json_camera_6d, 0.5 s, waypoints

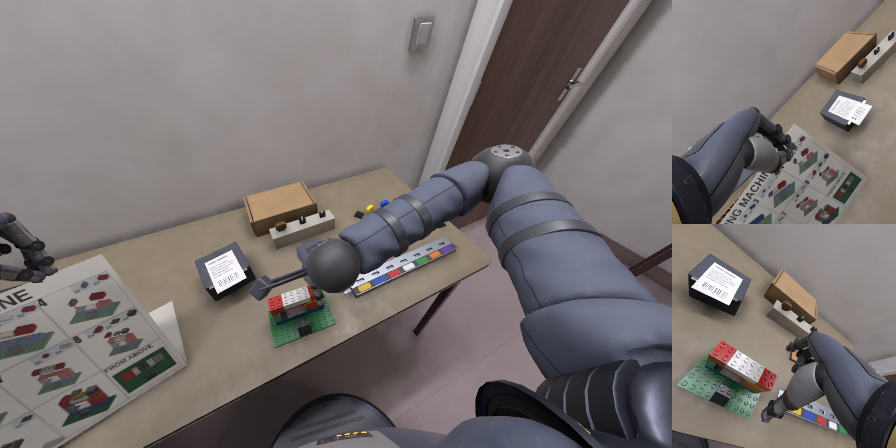R -53 124 510, 1 69 72, -37 -67 64, 69, tips 15 -11 123, 16 103 125, 6 43 77, -10 40 66, -22 39 60. L -430 68 322, 0 70 72, 23 70 -68, 0, tips 15 -41 124, 23 -50 125, 6 -49 125, -10 -41 60, -22 -40 55. Base. Head -13 46. Camera 600, 0 -70 -72
{"right": {"position": [-0.053, 0.124, 0.510], "rotation": [-0.930, 0.273, -0.245, -0.367, -0.672, 0.644], "gripper": 0.069, "thumb": [0.015, -0.011, 0.123], "index": [0.016, 0.103, 0.125], "middle": [0.006, 0.043, 0.077], "ring": [-0.010, 0.040, 0.066], "little": [-0.022, 0.039, 0.060]}, "left": {"position": [-0.430, 0.068, 0.322], "rotation": [0.973, -0.165, 0.160, 0.230, 0.699, -0.677], "gripper": 0.000, "thumb": [0.015, -0.041, 0.124], "index": [0.023, -0.050, 0.125], "middle": [0.006, -0.049, 0.125], "ring": [-0.010, -0.041, 0.060], "little": [-0.022, -0.040, 0.055]}, "base": [0.000, 0.000, 0.000], "head": [-0.231, 0.800]}

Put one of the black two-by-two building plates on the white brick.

{"right": {"position": [-0.040, 0.118, 0.518], "rotation": [-0.948, 0.238, -0.211, -0.318, -0.684, 0.656], "gripper": 0.053, "thumb": [0.015, 0.003, 0.124], "index": [0.015, 0.092, 0.125], "middle": [0.007, 0.043, 0.075], "ring": [-0.010, 0.041, 0.066], "little": [-0.021, 0.039, 0.060]}, "left": {"position": [-0.430, 0.068, 0.322], "rotation": [0.973, -0.165, 0.160, 0.230, 0.699, -0.677], "gripper": 0.000, "thumb": [0.015, -0.044, 0.123], "index": [0.023, -0.048, 0.125], "middle": [0.006, -0.048, 0.124], "ring": [-0.010, -0.041, 0.059], "little": [-0.021, -0.040, 0.054]}, "base": [0.000, 0.000, -0.001], "head": [-0.232, 0.800]}
